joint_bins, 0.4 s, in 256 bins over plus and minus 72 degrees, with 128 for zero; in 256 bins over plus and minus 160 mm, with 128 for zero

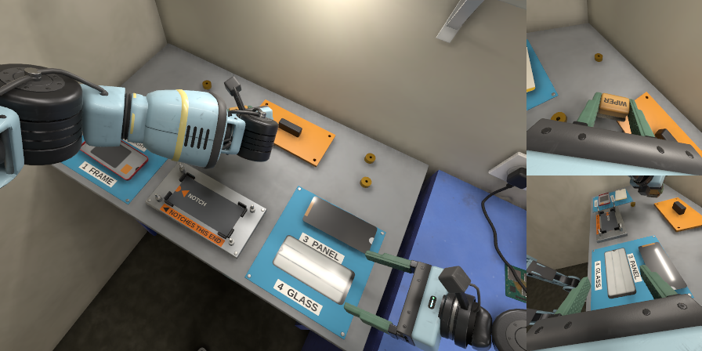R joints 44 9 -29 71 76 -86 100, 459 -10 106, -21 79 -57, 97 25 -1, 88. L joints 66 37 -84 70 14 -79 -68, 576 426 65, 41 67 -62, 85 -52 0, 45. Torso joints 499. Base. Camera 276 80 624, 35 30 -89, 70 -71 4

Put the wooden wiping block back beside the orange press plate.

129 128 128 127 128 128 127 203 130 116 131 91 128 141 127 84 128 128 128 128
